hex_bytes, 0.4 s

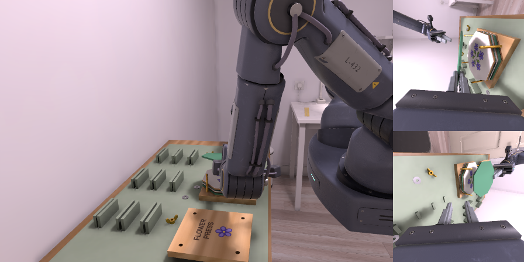R 141 297 1000, -33 61 -72, -15 -79 -60, 30. L 68 294 698, -3 23 97, -11 97 -23, 4. Base. Camera 1252, -1 28 96, 100 5 0

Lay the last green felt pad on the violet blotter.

800800800800800800BA781E84F83584E7B6767FFF800800800
